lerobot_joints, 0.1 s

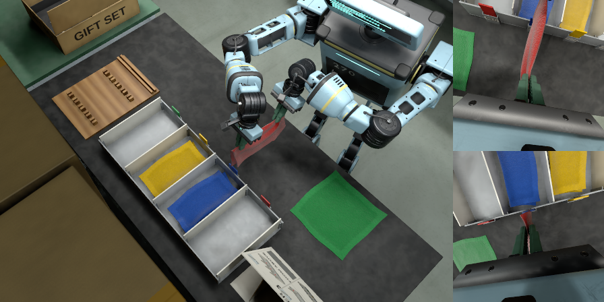R joints 114 26 -72 77 75 -102 62, 621 -176 200, 20 -5 -98, -24 -97 0, 7. L joints 119 -6 -80 92 71 -96 81, 453 -136 201, 39 -10 -91, -24 -97 1, 4. Torso joints 425. Base. Camera 1257 235 1479, -40 -30 -87, -59 81 0
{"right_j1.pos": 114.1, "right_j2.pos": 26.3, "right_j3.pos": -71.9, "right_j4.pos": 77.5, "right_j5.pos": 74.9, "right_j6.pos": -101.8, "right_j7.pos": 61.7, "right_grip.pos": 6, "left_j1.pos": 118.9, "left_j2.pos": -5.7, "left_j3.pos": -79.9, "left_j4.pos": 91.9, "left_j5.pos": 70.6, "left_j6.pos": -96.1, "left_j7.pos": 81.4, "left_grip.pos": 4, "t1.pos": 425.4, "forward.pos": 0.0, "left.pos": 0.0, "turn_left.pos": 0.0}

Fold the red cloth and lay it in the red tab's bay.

{"right_j1.pos": 114.4, "right_j2.pos": 26.7, "right_j3.pos": -71.8, "right_j4.pos": 74.9, "right_j5.pos": 74.3, "right_j6.pos": -100.9, "right_j7.pos": 57.8, "right_grip.pos": 7, "left_j1.pos": 119.3, "left_j2.pos": -8.4, "left_j3.pos": -79.8, "left_j4.pos": 86.9, "left_j5.pos": 70.2, "left_j6.pos": -95.7, "left_j7.pos": 79.6, "left_grip.pos": 1, "t1.pos": 425.3, "forward.pos": 0.1, "left.pos": -0.1, "turn_left.pos": 0.0}
